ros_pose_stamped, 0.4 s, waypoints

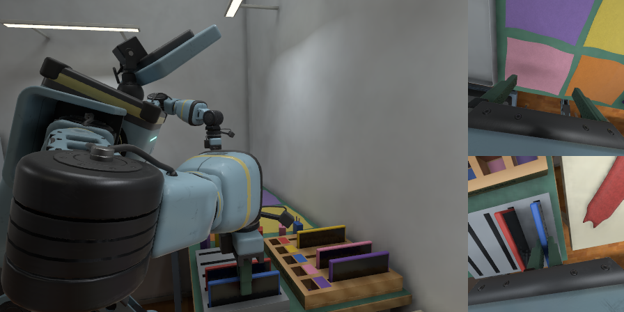R 347 -315 857, 0 0 -100, 1 -100 0, 10. L 387 373 983, 0 0 -100, 0 -100 0, 110. Base. Camera 242 -774 1176, 20 97 -13, 98 -20 -3
right_pose: {position: {x: 0.3474, y: -0.3155, z: 0.8567}, orientation: {x: -1.000, y: -0.007, z: -0.001, w: 0.001}}
right_gripper: {position: 0.0099}
left_pose: {position: {x: 0.3871, y: 0.3729, z: 0.9835}, orientation: {x: -1.000, y: 0.000, z: 0.000, w: 0.000}}
left_gripper: {position: 0.1100}
base: {forward: 0.0000, left: 0.0000, turn_left: 0.000}

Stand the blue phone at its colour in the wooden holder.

right_pose: {position: {x: 0.3473, y: -0.3155, z: 0.8713}, orientation: {x: -1.000, y: -0.006, z: -0.001, w: 0.002}}
right_gripper: {position: 0.0073}
left_pose: {position: {x: 0.3872, y: 0.3729, z: 0.9835}, orientation: {x: -1.000, y: 0.000, z: 0.000, w: 0.000}}
base: {forward: -0.0001, left: -0.0001, turn_left: 0.000}
